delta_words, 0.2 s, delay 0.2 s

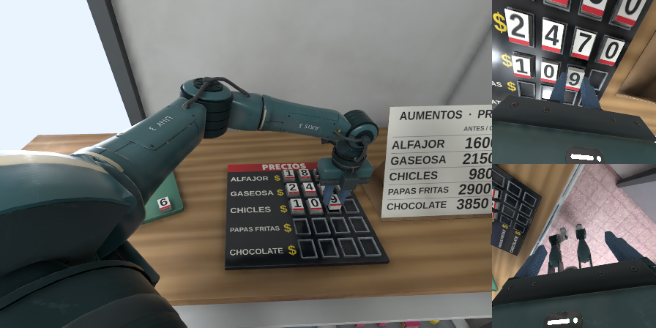R 335 234 113, 0 100 0, 76 0 -64, 110. L 226 462 409, 2 100 0, 100 -2 4, 27. Base. Head 40 40. Camera 508, 0 64 77, 100 0 0

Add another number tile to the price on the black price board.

R right 0 L down 14 near 1 tipaway 0 close 27 B500500500
